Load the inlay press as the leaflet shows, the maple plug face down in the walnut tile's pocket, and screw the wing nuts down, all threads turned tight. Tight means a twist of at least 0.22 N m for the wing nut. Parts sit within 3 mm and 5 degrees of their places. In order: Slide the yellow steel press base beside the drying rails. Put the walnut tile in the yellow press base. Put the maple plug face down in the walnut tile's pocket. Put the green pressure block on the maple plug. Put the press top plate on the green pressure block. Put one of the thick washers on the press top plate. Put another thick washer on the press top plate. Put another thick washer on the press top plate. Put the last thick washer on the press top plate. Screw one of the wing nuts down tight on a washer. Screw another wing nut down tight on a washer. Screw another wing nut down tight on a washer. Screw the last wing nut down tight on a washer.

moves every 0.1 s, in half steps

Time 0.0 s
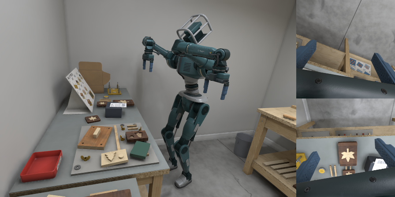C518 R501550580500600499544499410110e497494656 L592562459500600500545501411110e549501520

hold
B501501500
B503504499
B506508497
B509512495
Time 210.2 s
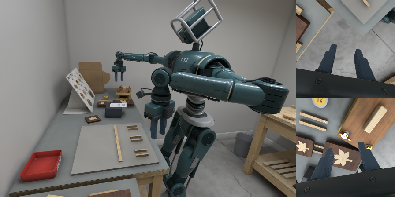C518 R440577594499600500568501573053e512529616 L511578377500600500570500572036e583530358

R500440498
R500480498
hold
hold
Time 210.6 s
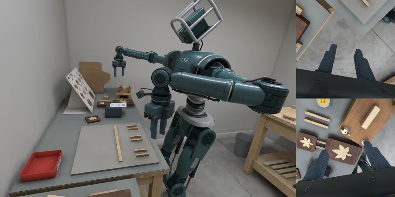C518 R440569593499600500568500573070e511528615 L511578377500600500570500572036e583530358

hold
hold
hold
hold
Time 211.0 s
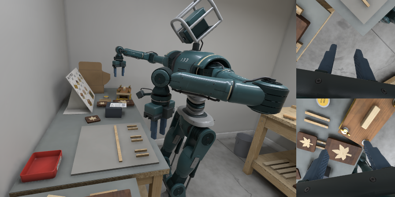C518 R440569593499600500568500573070e511528615 L511578377500600500570500572036e583530358

hold
hold
hold
hold
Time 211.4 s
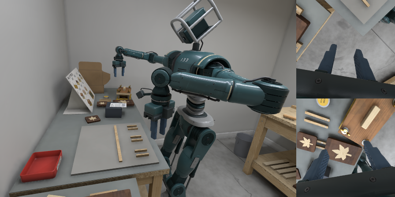C518 R440569593499600500568500573070e511528615 L511578377500600500570500572036e583530358

done
